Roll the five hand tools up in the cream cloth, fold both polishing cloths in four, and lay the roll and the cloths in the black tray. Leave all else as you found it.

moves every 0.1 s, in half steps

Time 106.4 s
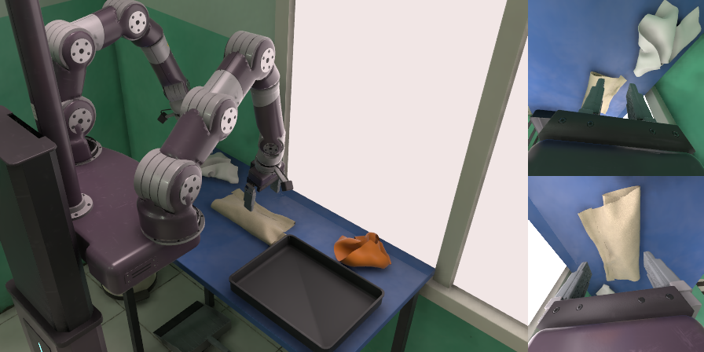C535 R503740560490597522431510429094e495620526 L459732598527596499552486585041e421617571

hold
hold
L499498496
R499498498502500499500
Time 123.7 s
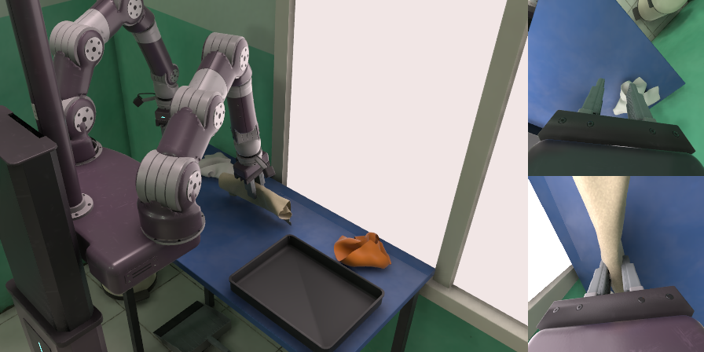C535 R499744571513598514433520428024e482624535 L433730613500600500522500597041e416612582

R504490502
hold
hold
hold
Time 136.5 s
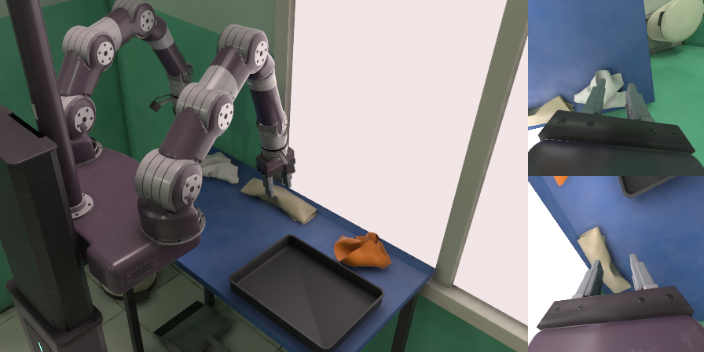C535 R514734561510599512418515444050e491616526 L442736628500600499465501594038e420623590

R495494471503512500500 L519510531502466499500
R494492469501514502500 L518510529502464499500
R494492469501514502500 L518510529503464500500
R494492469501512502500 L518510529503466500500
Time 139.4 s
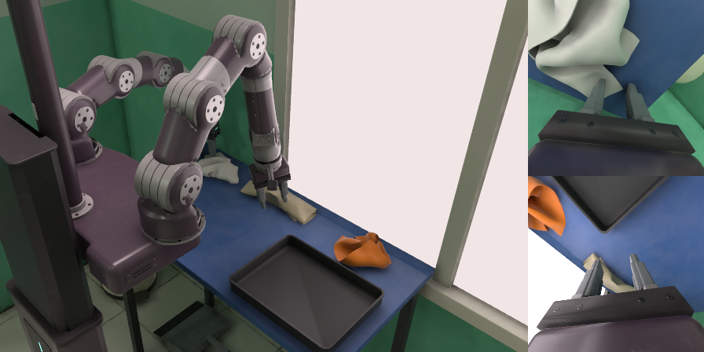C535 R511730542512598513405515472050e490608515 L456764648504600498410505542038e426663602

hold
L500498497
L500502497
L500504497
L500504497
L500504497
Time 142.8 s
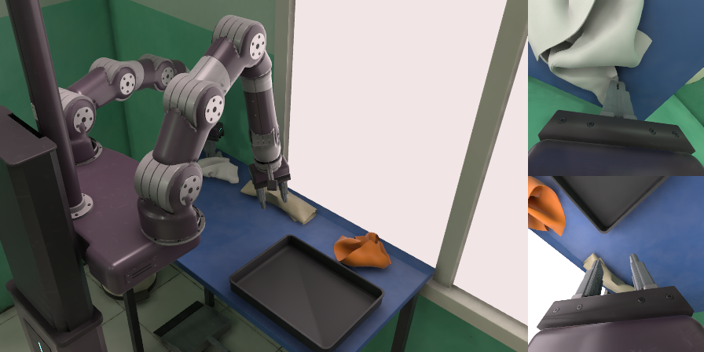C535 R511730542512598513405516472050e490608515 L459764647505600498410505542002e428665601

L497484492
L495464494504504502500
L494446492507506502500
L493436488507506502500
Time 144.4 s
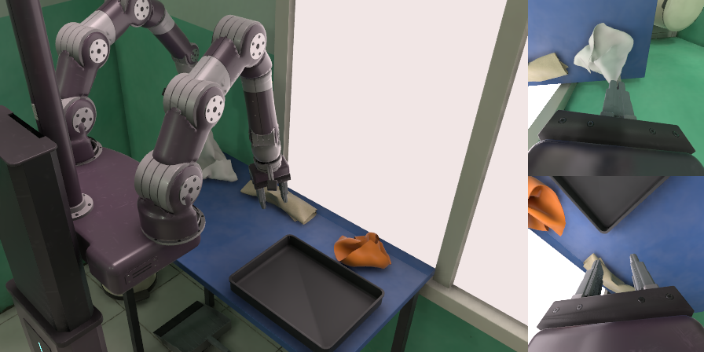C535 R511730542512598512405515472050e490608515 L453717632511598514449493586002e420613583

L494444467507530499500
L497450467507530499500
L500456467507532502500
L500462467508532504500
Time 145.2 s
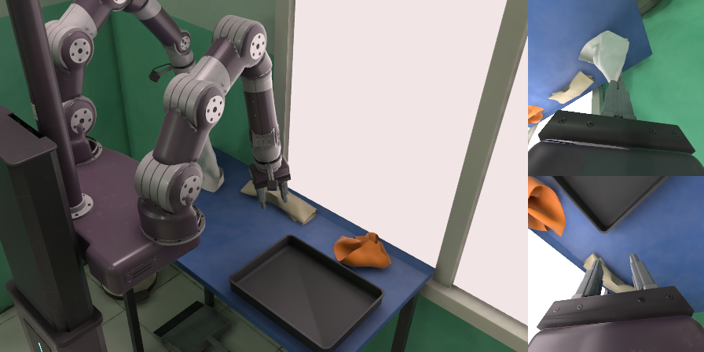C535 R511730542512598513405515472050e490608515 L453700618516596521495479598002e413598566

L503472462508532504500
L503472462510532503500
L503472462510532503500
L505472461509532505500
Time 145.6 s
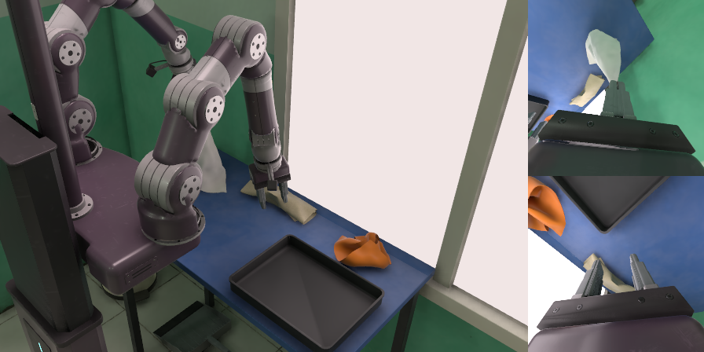C535 R511730542512598513405515472050e490608515 L454694610519595524519472594002e410593558

L505472461509532505500
L503472462508532504500
L503472462508532504500
L505472461509532505500
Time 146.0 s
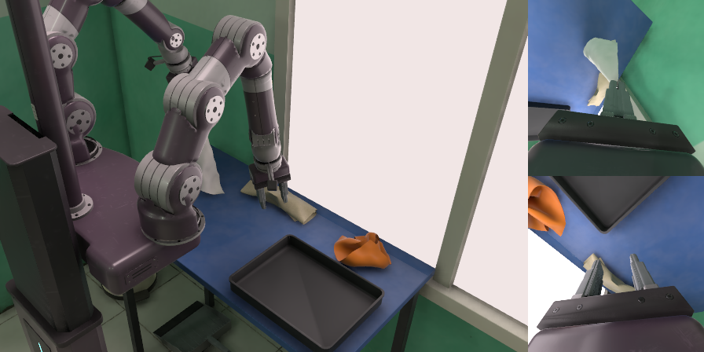C535 R511730542512598513405515472050e490608515 L455688602522594526542467584002e406589550

L503472462509530505500
L503472462508530504500e479482473
L503474465508528504500e483480478
L502482473507522502500
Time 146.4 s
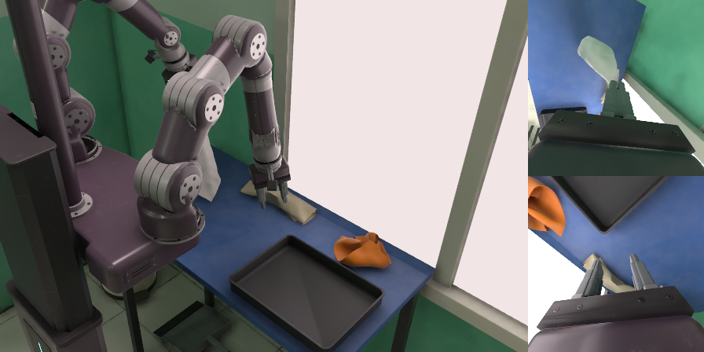C535 R511730542512598512405515472050e490608516 L456683594524593528560463571002e401586544

L502490483503514500500
L501494492500506500500
L499496496
hold
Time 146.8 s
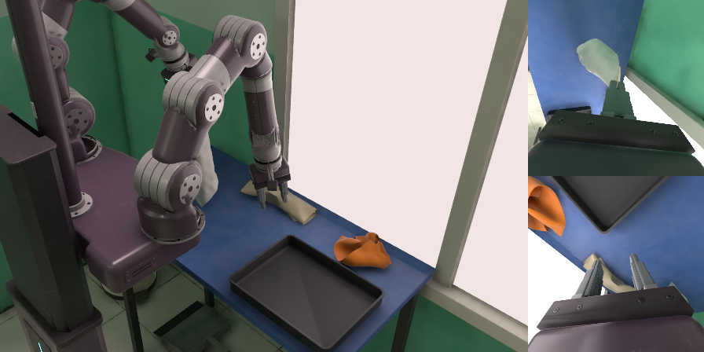C535 R511730542512598513405515472050e490608516 L456682593525593527563463568002e400585542

hold
hold
hold
hold
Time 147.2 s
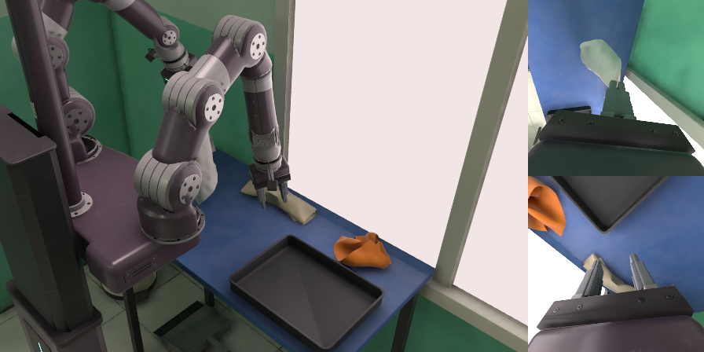C535 R511730542512598513405515472050e490608516 L456682593525593527563463568002e400585542

hold
hold
hold
hold
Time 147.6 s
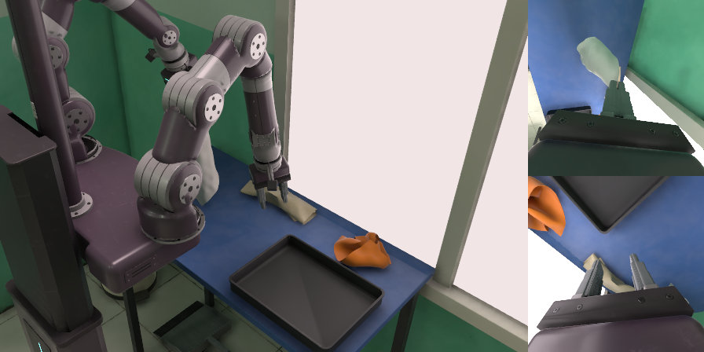C535 R511730542512598513405515472050e490608516 L456682593525593527563463568002e400585542

hold
hold
hold
hold
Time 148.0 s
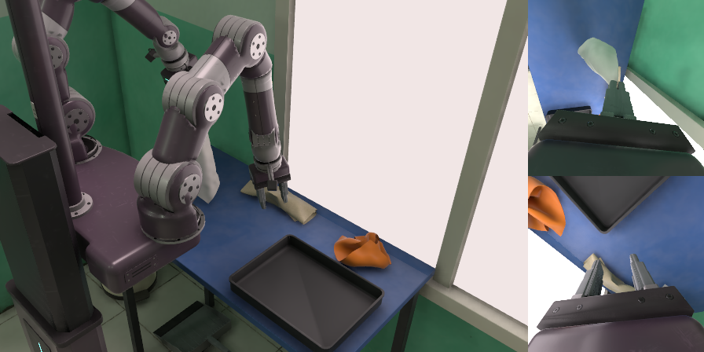C535 R511730542512598513405515472050e490608516 L456682593525593527563463568002e400585542

hold
hold
hold
hold
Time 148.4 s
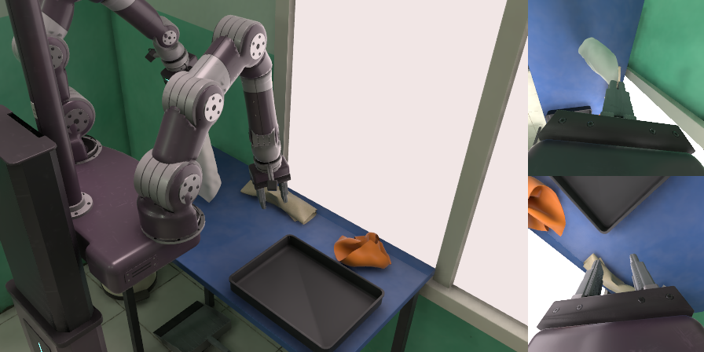C535 R511730542512598513405515472050e490608516 L456682593525593527563463568002e400585542

hold
hold
hold
hold
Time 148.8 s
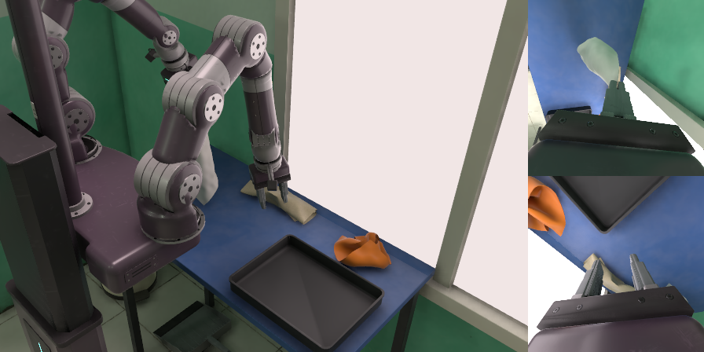C535 R511730542512598513405515472050e490608516 L456682593525593527563463568002e400585542

hold
hold
hold
hold
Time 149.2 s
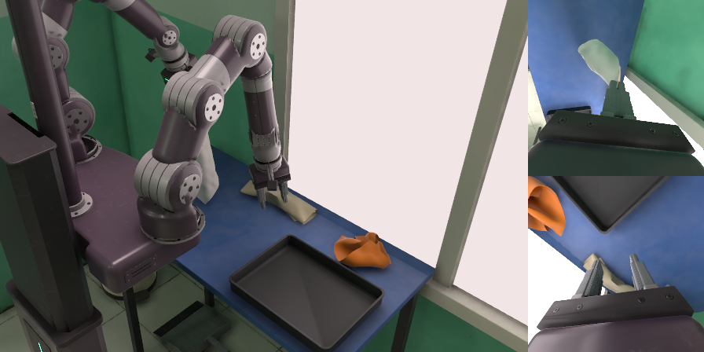C535 R511730542512598513405515472050e490608516 L456682593525593527563463568002e400585542

hold
hold
hold
hold
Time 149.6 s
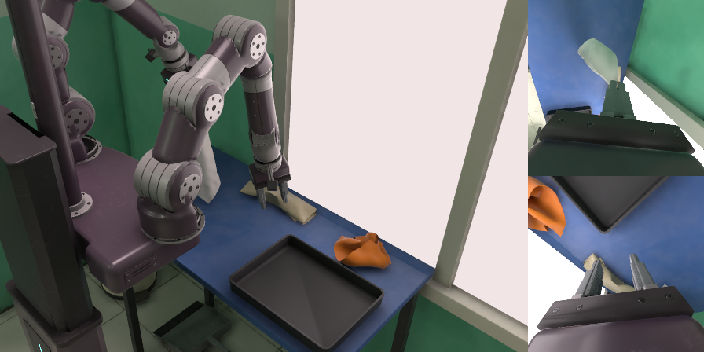C535 R511730542512598513405515472050e490608516 L456682593525593527563463568002e400585542

hold
hold
hold
hold
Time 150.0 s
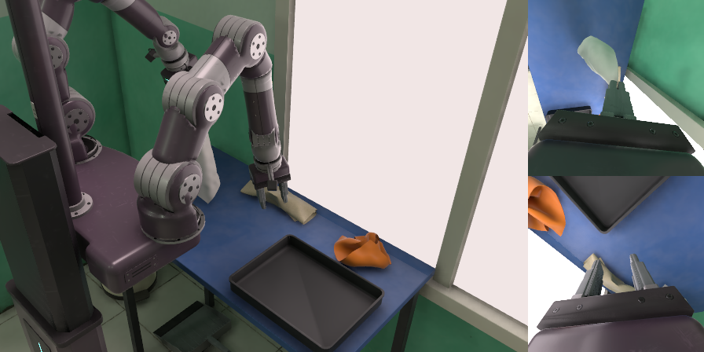C535 R511730542512598513405515472050e490608516 L456682593525593527563463568002e400585542

hold
hold
hold
hold
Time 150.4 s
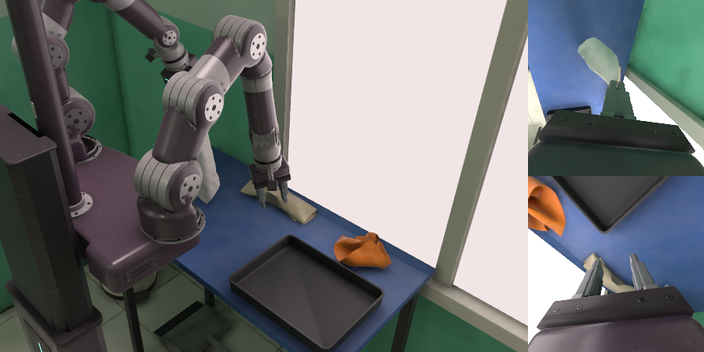C535 R511730542512598513405515472050e490608516 L456682593525593527563463568002e400585542

hold
hold
hold
hold
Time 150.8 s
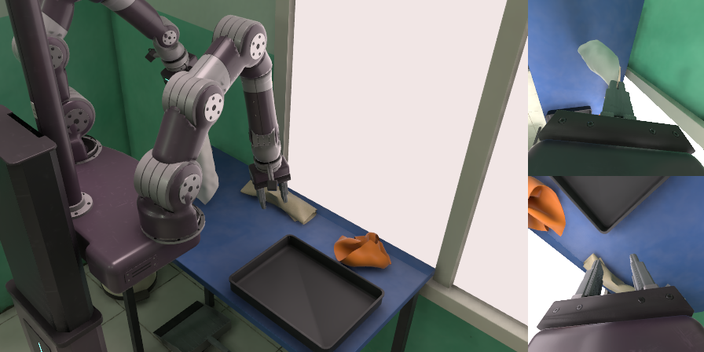C535 R511730542512598513405515472050e490608516 L456682593525593527563463568002e400585542

R497498500501500502500
R492496503505498503500
R488496507508498504500
R483496511512496506500
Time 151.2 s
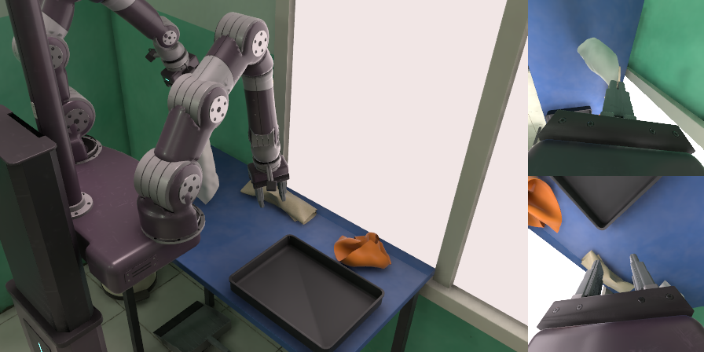C535 R509729544510598517405515472050e491607517 L456682593525593527563463568002e400585542

R474496513516494510500
R468496515520494512500
R461494518525494516500
R456490522529494518500
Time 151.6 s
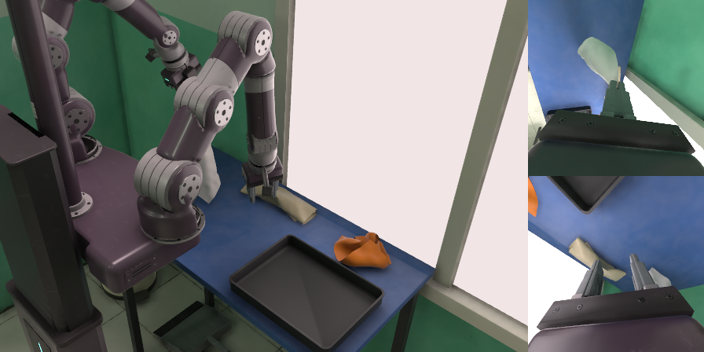C535 R503728547501595530405511469050e493606516 L456682593525593527563463568002e400585542

R454490523529492518500
R456490524529492518500
R454488526530492519500
R456488524530492519500
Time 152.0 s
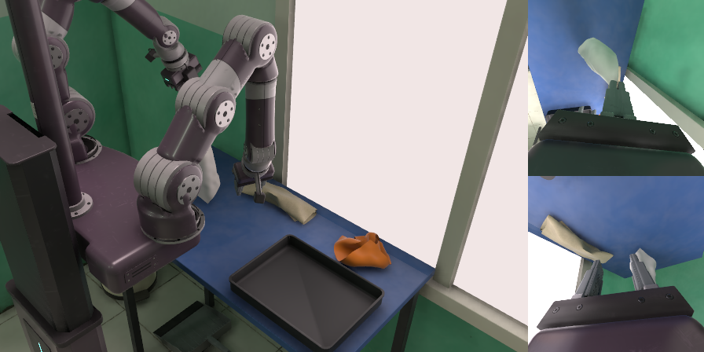C535 R492726554485584552406505465050e495608516 L456682593525593527563463568002e400585542

R456488524531490517500
R457486523531492517500
R458486520529492518500
R462486520528492516500
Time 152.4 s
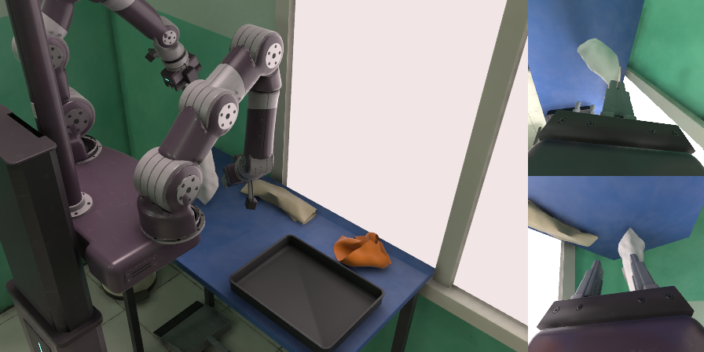C535 R483723559472569566408501460050e499614519 L456682593525593527563463568002e400585542

R473490514521494511500
R483494508513498507500
R491496502
hold
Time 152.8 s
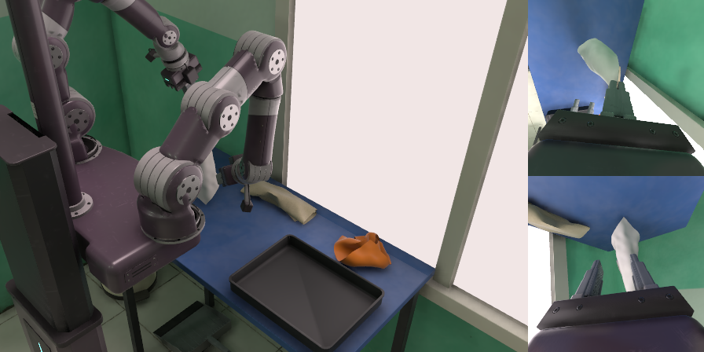C535 R480722561468562571409501459050e500618520 L456682593525593527563463568002e400585542

hold
R499500498
hold
hold
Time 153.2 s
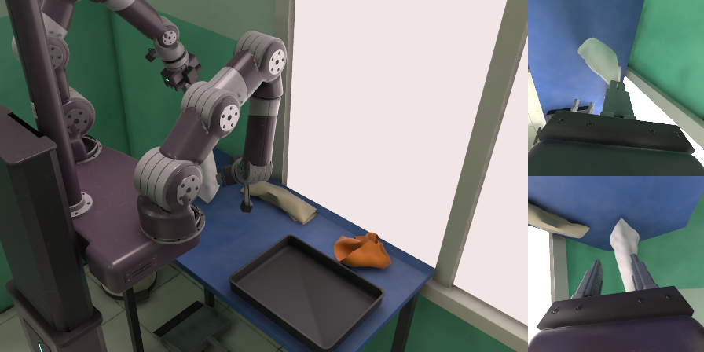C535 R480723561468562571409501459050e501618520 L456682593525593527563463568002e400585542

hold
hold
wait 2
L499498498501504502500
L499498498502510503500
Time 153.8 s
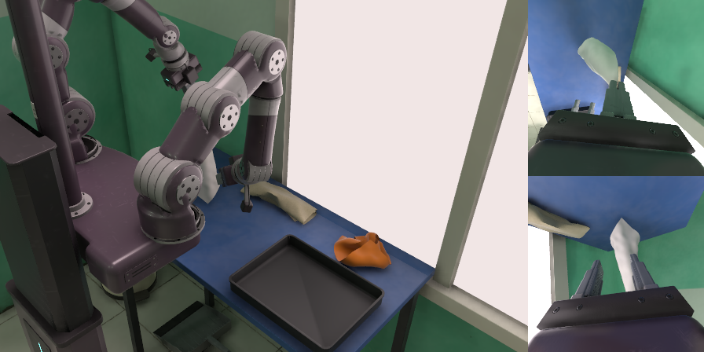C535 R480722561468562571409501459050e501618520 L456682593525593527564463567002e400585542

L500496497507518505500e503494500
L502496496508526507500
L502496496509528508500
L499496496509530508500
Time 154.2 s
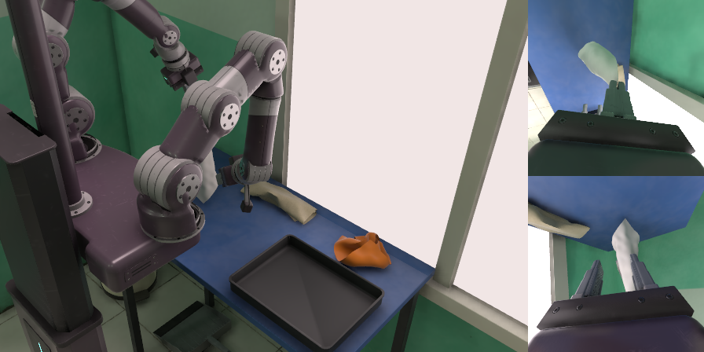C535 R480723561468562571409501459050e501618521 L457681593525593528578463550002e400584542

L499496496507530509500
L500496497507530509500
L502496496509530508500
L502496496509530508500
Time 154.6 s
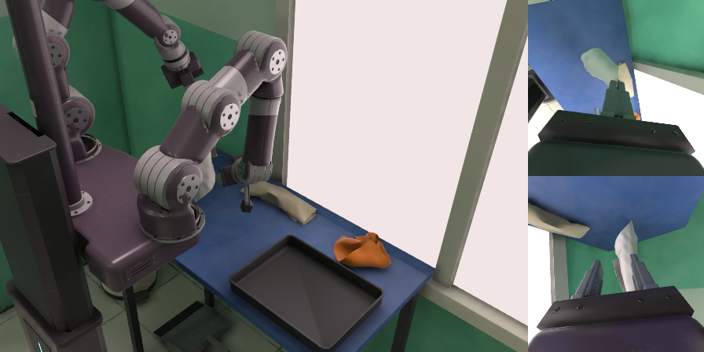C535 R480723561468562571409501459050e501618521 L457681592526593528589466532002e400584542

L502496496509532508500
L500496497509532508500
L500496497507530509500
L500496497507530509500
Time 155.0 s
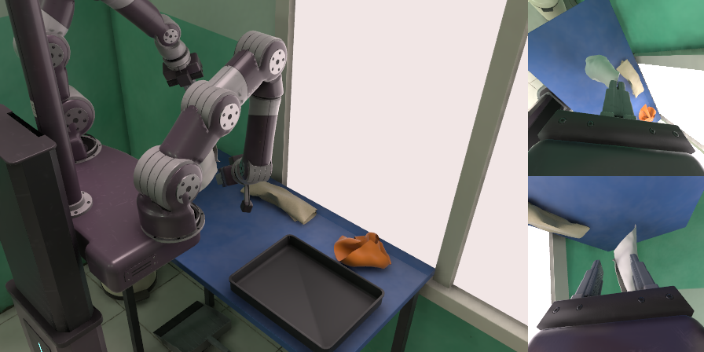C535 R480722561468562571409501459050e501618521 L458680592526593527596472504002e400584542

L502496496509530508500
L502496496509530508500
L500494497510530510500
L499496496510530510500
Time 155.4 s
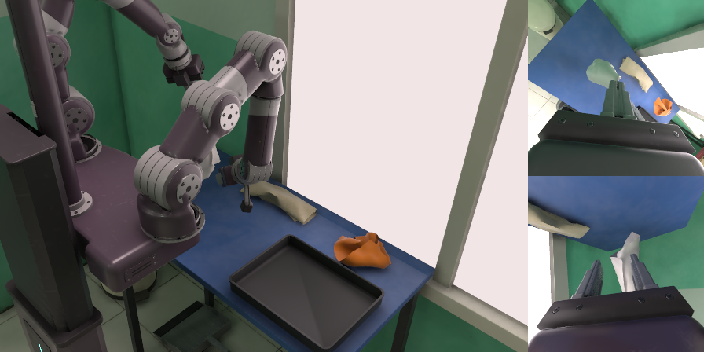C535 R480723561468562571409501459050e501618521 L458680591525593528596480480002e400584542

L501496494507530509500
L502496496507530509500
L502496496509530508500
L500496497509530508500
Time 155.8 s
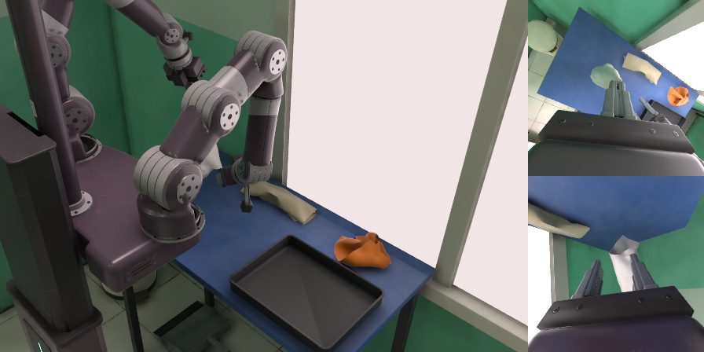C535 R480723561468562571409501459050e501618521 L459679591525593528590488458002e400583542

L500494497509530508500
L500496497509530508500
L502496496507530509500
L502496496506528508500
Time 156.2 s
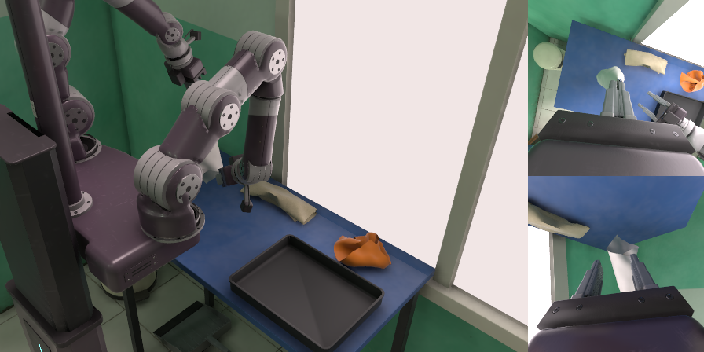C535 R480722561468562571409501459050e501618521 L459679590525593527578497438002e400583541

L500496497507520505500
L499498498504512502500
L499498498501506502500
hold
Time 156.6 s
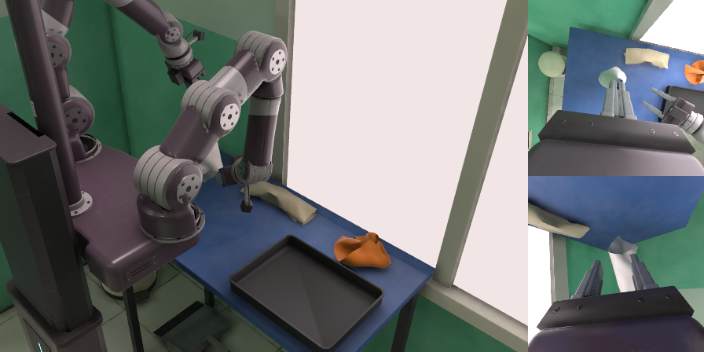C535 R480722560468562571409501459050e501618521 L459678590526593527573500431002e400583541

hold
hold
hold
hold
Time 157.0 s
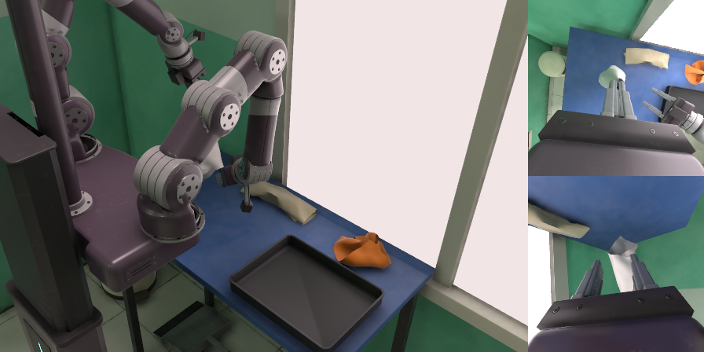C535 R480723561468562571409501459050e501618521 L459678590526593527573500432002e400583541

hold
hold
hold
hold
hold
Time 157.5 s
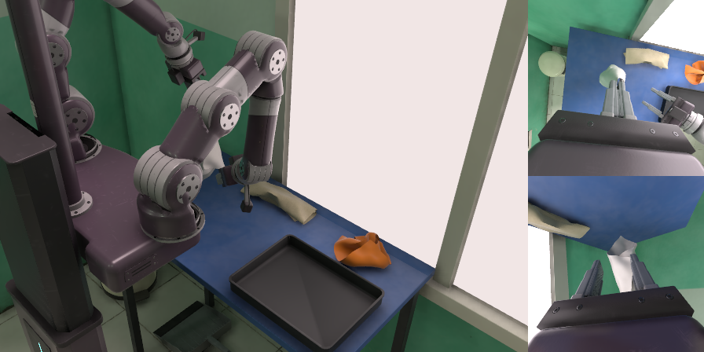C535 R480723561468562571409501459050e501618521 L459678590526593527573500432002e400583541

hold
hold
hold
hold
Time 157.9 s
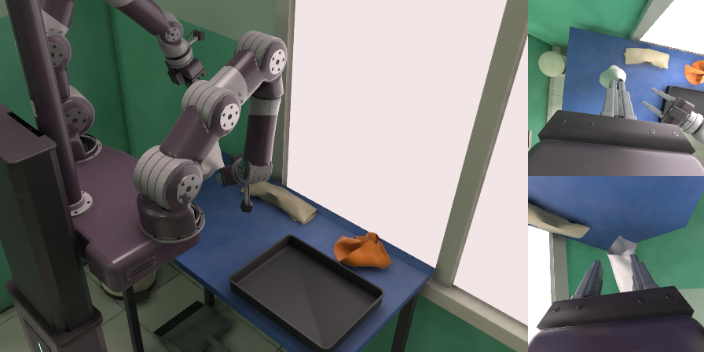C535 R480723561468562571409501459050e501618521 L459678590526593527573500432002e400583541

hold
hold
hold
hold
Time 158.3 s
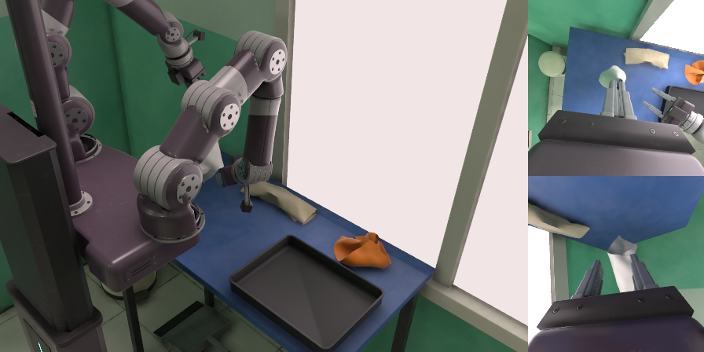C535 R480723561468562571409501459050e501618521 L459678590526593527573500432002e400583541

hold
hold
hold
hold
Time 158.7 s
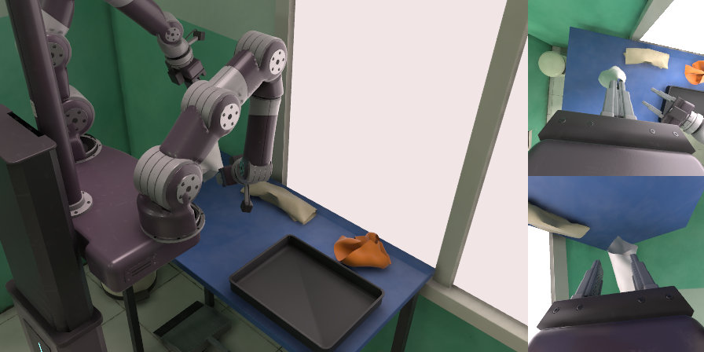C535 R480723561468562571409501459050e501618521 L459678590526593527573500432002e400583541

R498498501 L499498498500496500500
R498496504501502502500 L503498500502490499500
R498496507501508502500 L505498503502484496500
R498496507502510499497 L508498504502478496500
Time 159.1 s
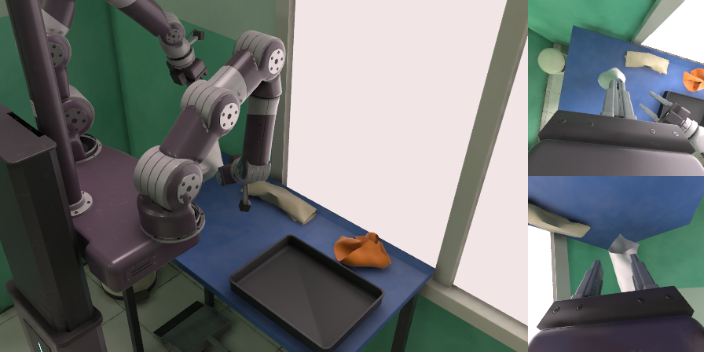C535 R480722562470562573407500462050e500618521 L460678591524592530579499439002e401583541

R497494510502512499500 L508498504502472496500
R497494510500512500500 L509500505502470496500
R497494510500512500500 L509498505502470496500
R497494510500512500500 L509498505503472495500
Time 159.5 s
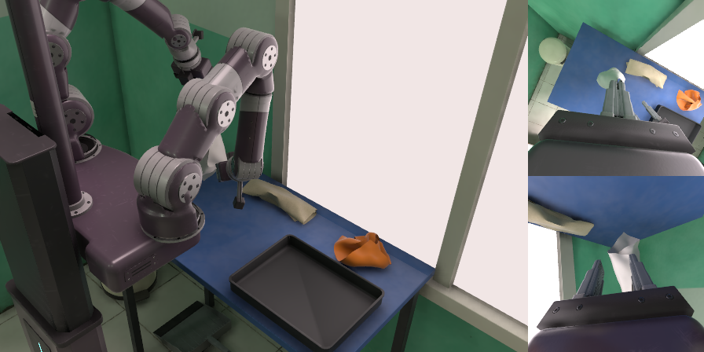C535 R480721564477562575404500470047e496617523 L463678593520591537591498458002e404585542

R497494510500512500500 L509498505503472495500
R497494510502512499497 L508498507502470496500
R499494511502514499500 L507500505502470496500
R497494512501514502500 L508500504503470495500
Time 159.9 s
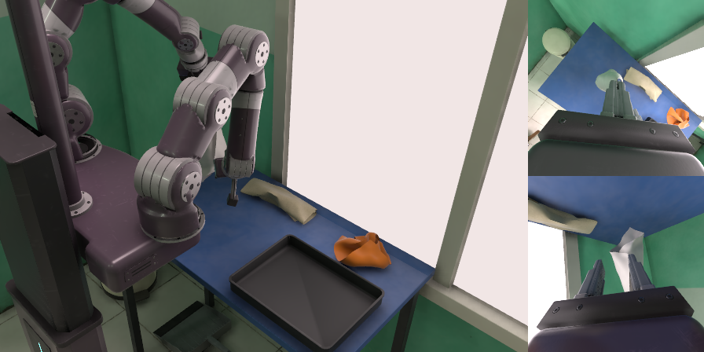C535 R480720567484561577402501480044e492617526 L465679594514590542598495479002e407586543

R496494511501512502500 L508500504503472495500
R497494510500512500500 L508500504502472496500
R497494510500512500500 L507500502501470494500
R497496510502512499497 L507500502499470493500
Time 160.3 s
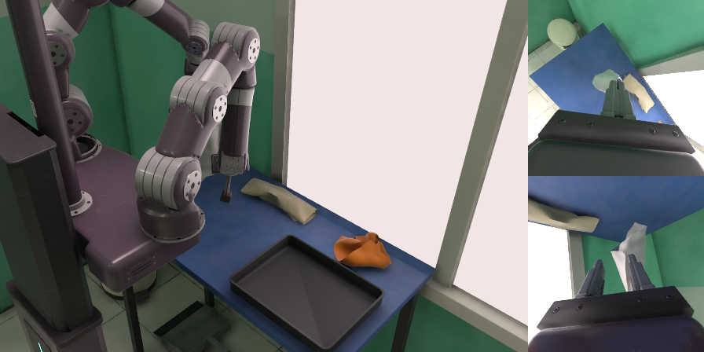C535 R479719569490561579401500488044e487616528 L467679595508589545600492498002e411588544

R497496510502512499500 L508500504499472493500
R497494510500512500500 L507500502501472494500
R497494510500514500500 L507502502502472493500
R497494510500514500500 L508502501501472492500
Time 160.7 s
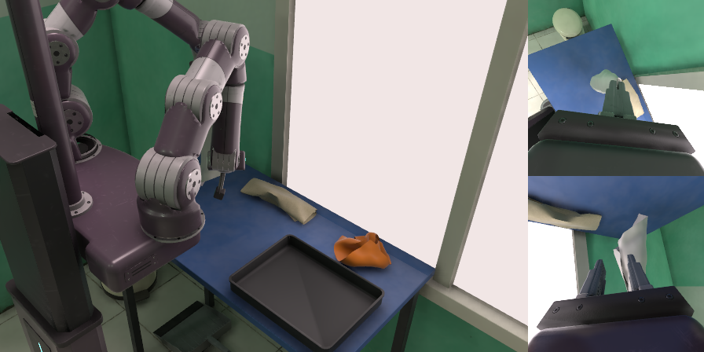C535 R479719572498561579400500497041e482615530 L468679596502588547597487520002e415590545

R497494510502512499500 L506502501499470493500
R499494511502512499497 L506500501499470493500
R500494510500512500500 L506502501499472493500
R497494510500512500496 L506502501499472493500
